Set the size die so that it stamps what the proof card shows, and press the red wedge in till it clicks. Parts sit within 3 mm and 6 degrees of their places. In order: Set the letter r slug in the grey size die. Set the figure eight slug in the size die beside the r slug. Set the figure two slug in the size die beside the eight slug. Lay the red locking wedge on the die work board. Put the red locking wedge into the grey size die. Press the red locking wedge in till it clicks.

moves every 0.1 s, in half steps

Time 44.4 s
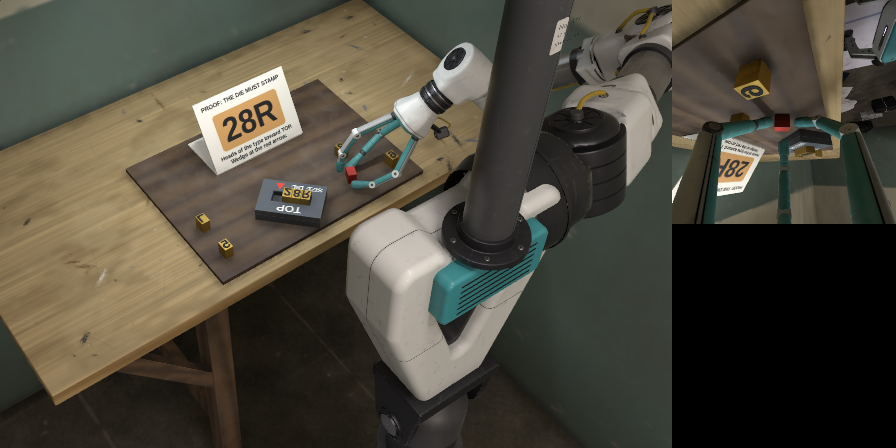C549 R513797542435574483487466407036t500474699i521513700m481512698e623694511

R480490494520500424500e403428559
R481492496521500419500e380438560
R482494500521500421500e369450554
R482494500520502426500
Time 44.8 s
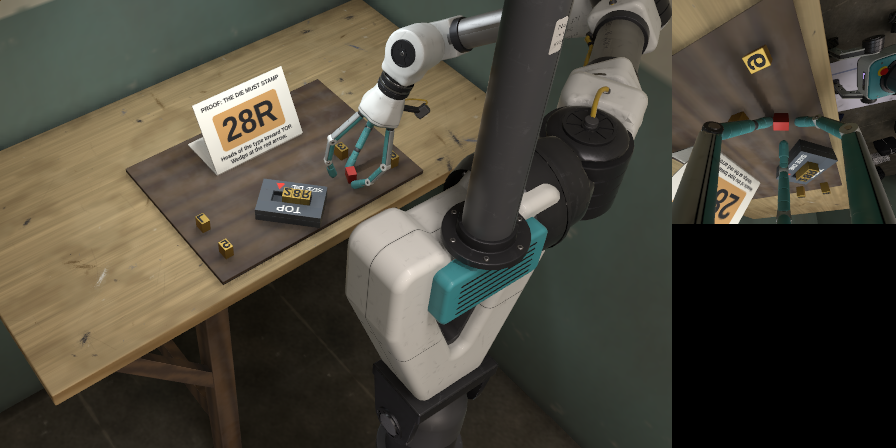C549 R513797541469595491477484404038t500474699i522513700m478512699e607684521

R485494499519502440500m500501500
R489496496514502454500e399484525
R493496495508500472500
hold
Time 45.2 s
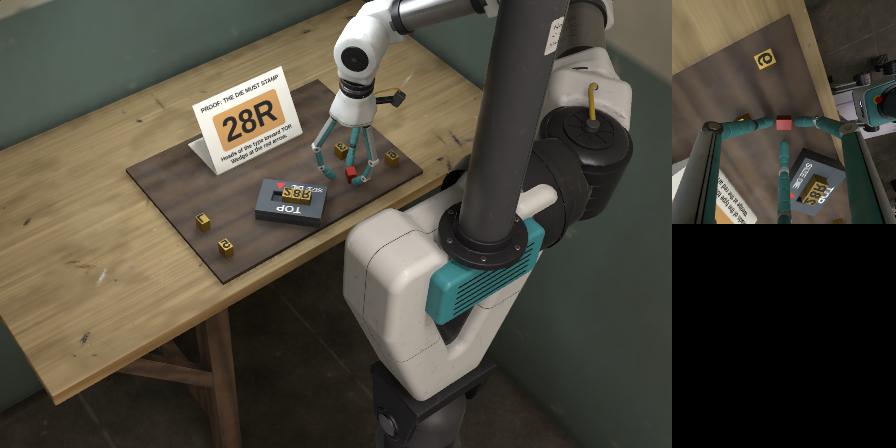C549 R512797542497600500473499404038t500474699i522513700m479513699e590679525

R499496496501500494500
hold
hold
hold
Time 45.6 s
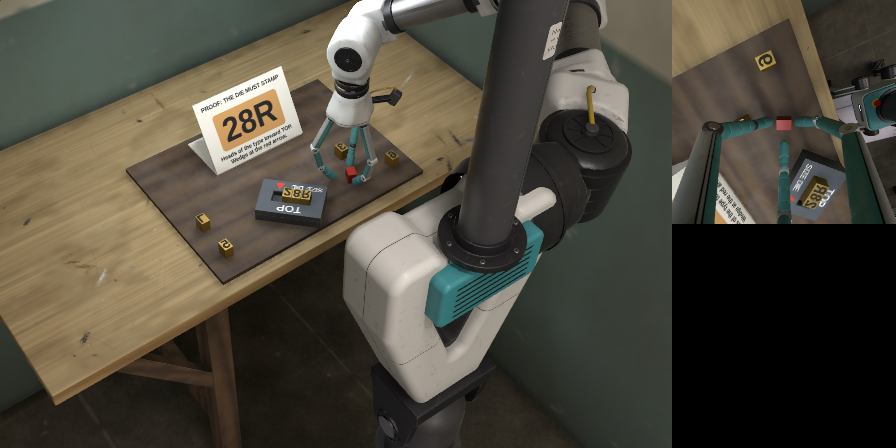C549 R512797542499600500473500404038t500474699i522513700m479513699e588679526

Rt500504500i495497499m503497500
hold
Rt500504500i496497500m504498500
Rt500504500i497498500m504498500
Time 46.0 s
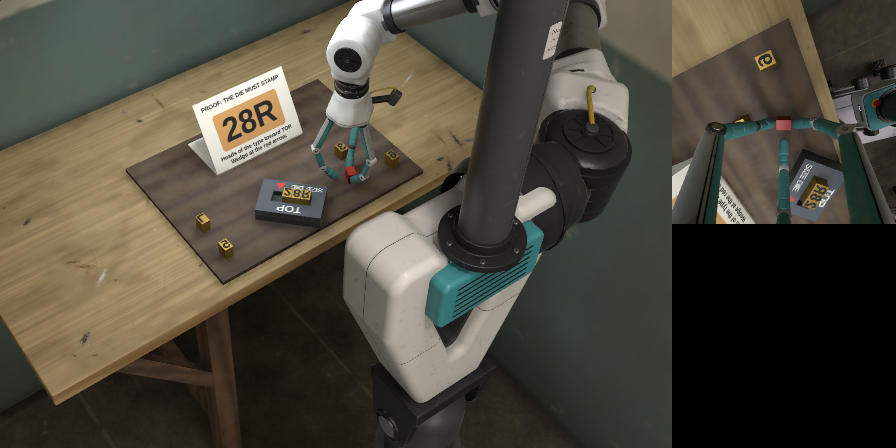C549 R512797542499600500473500404028t500479699i517510699m482510699e588679526

Rt500504500
Rt500502499i497498499m503498499
Rt500504498i493496498m505497498
hold
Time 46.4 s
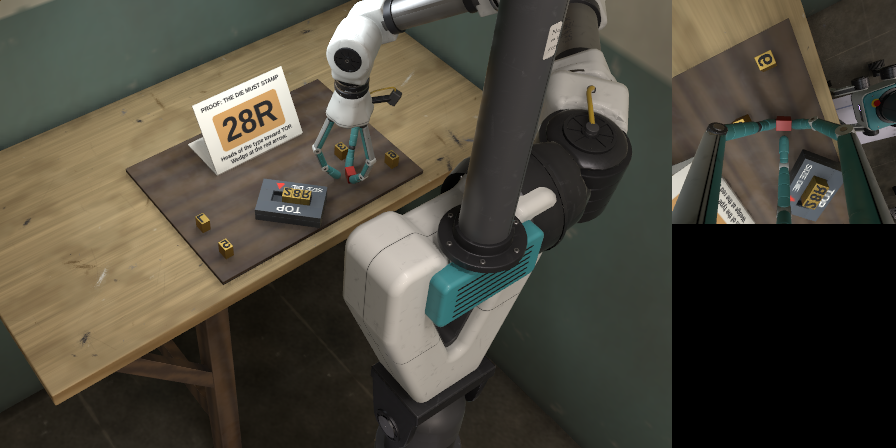C549 R512797542499600500473500404023t500481699i515510699m486508698e588679526

R500488498t500505499i494495498m504498499
R500470498
R495446495i496494498
R485422489500504500500
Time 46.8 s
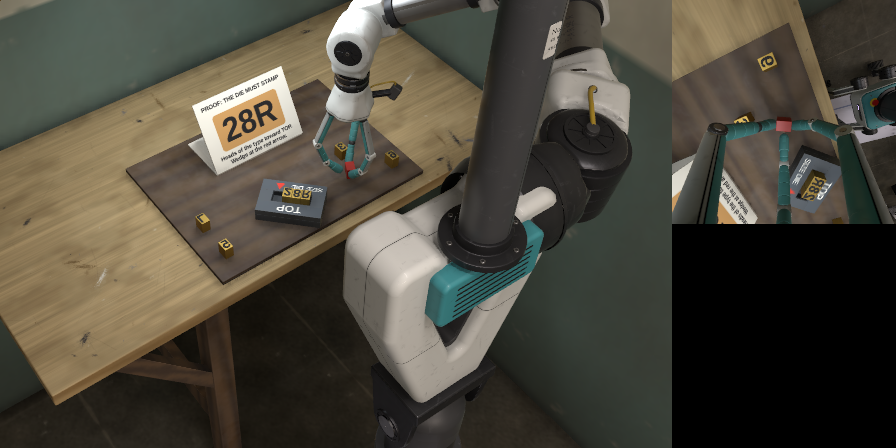C549 R512793542499600500473500404019t500481699i514510699m490506697e589678525

R462418476500512500500
R427436459500526498500
R395464444500536498500i497493498e408484509
R374484434500542498500e385490508
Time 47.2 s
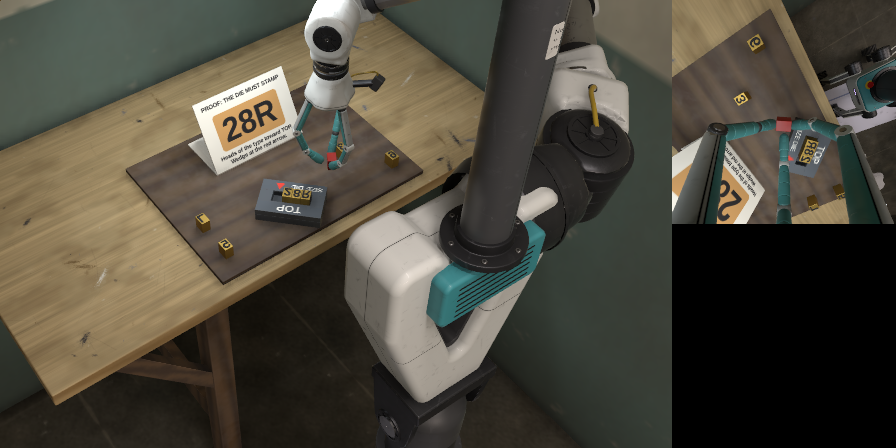C549 R501783536500600500460500408019t500481699i514510699m490506697e583673526

R374494432500542498500e380494503
R383498436500540500500
R404502446500534500500
R430510461500526502500
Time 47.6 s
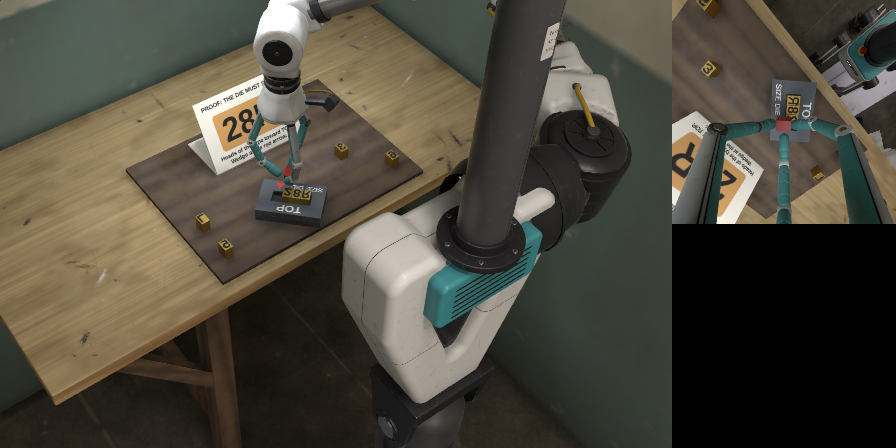C549 R483784527501600500442500419019t500481699i514509699m490506697e564672526

R455514475500516502500
R477510487
R490504492
hold
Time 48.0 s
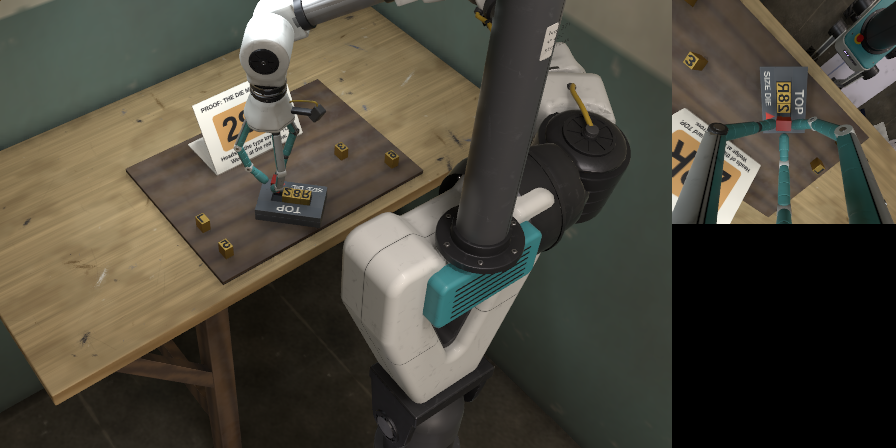C549 R478786525500600500437500422019t500481699i514509699m490506697e559674525

hold
hold
R502506498500496500500
R503512495500490500500
R503520495
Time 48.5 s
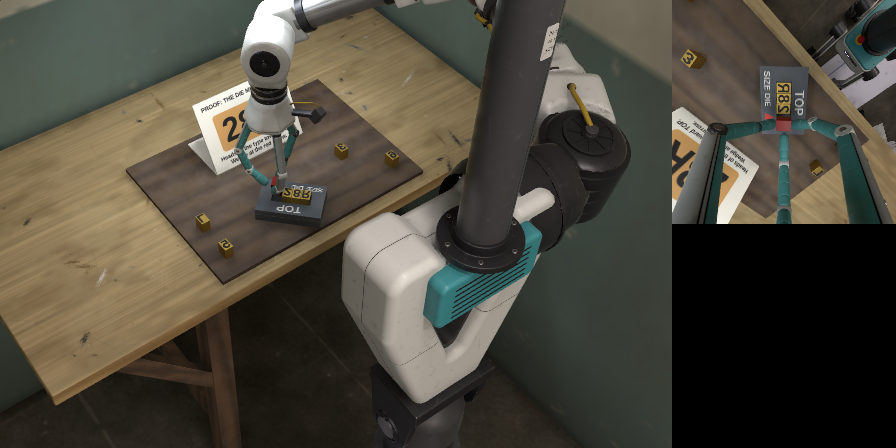C549 R479787525500600500439500421019t500481699i514509699m490506697e559674526

R502522498
R502522498
R500520498502498500500
R499518496i497493498
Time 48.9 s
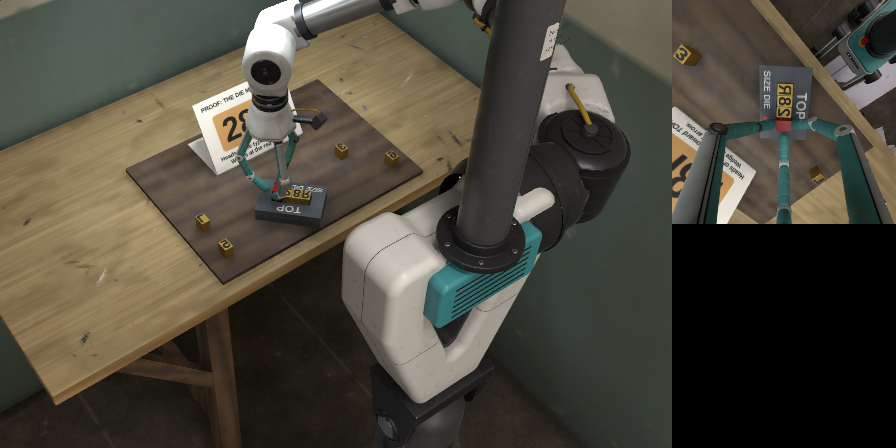C549 R479790525500600500441500419019t500481699i514509699m490506697e558677526

R499516496e496506499
Re496504499
R500504498
hold
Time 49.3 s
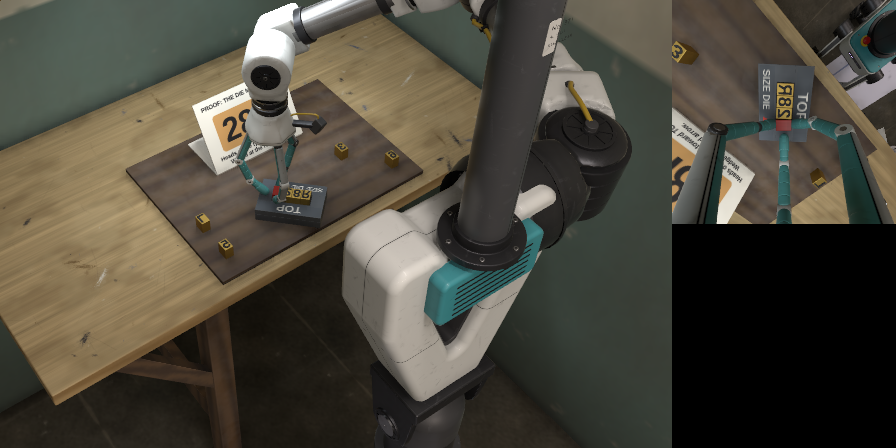C549 R479793525500600500442500419019t500481699i515509699m490506697e557677525

hold
hold
hold
Rt500502499i498497499
Rt500501500i499500500
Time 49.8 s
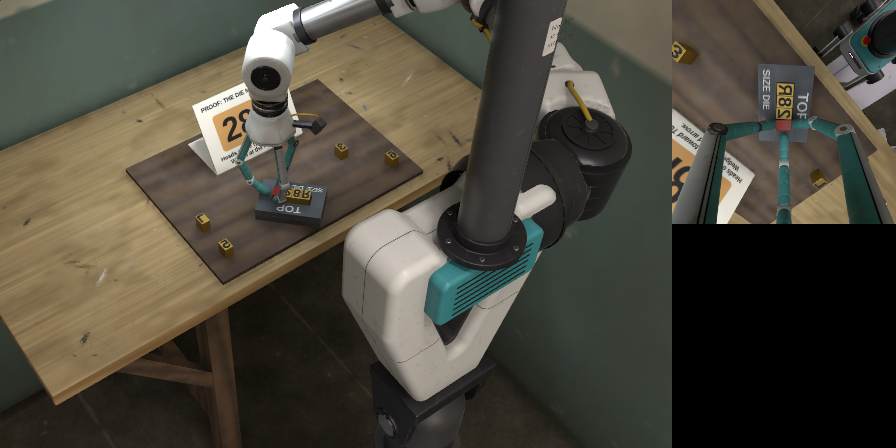C549 R479793525500600500442500419020t500481699i516509699m490506697e557677525

R502494498t500499500i501500500m499501500
R502492498t500498500i502500500m498501500
R501482496500502500500t500498500i502500500m497501500
R501474496m498501500
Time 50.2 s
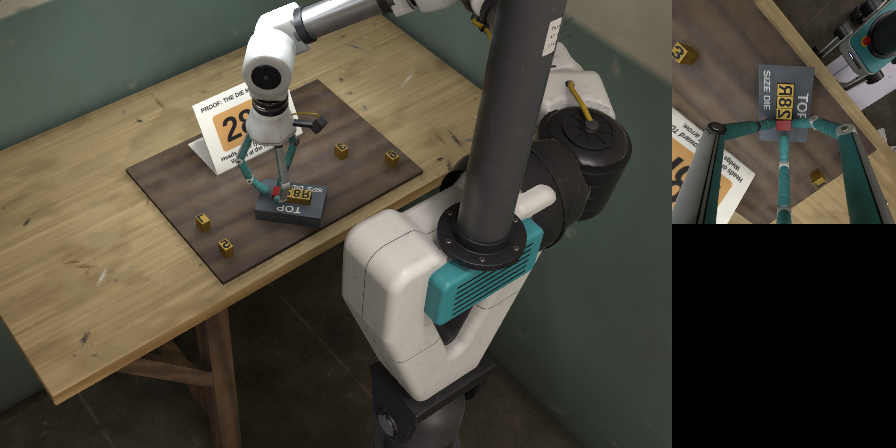C549 R479792525500600500441500419024t500479699i517510699m488507697e557677525

R503472497500506500500i501501500m498501500
R508478498500510500500i501501500m496502501
Ri501501500m495503501
Rm495503502
